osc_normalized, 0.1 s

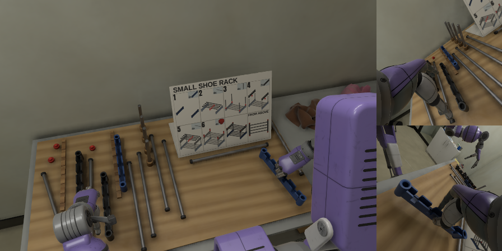R 413 -148 80, 19 2 -98, -19 98 -1, 9, tips 15 29 124, 15 61 125, 7 45 62, -10 43 56. L 402 512 149, 0 0 -100, -100 0 0, 96, tips 15 12 123, 21 -106 124, 4 -106 125, -13 -107 122. Base. Camera 18 352 982, 60 -19 -77, -26 -96 3

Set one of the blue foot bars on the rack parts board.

[0.015, -0.018, -0.027, 0.008, -0.014, -0.093, 1.00, 0.000, 0.000, 0.000, 0.000, 0.000, 0.000, 0.000, 0.000, 0.000, 0.000, 0.000, 0.000, 0.000, 0.000, 0.000, 0.000, 0.000, 0.000, -1.00, 0.000, 0.000, 0.000, 0.000, 0.000, 0.000, 0.000, 0.000, 0.000, 0.000, 0.000, 0.000, 0.000, 0.000, 0.000]
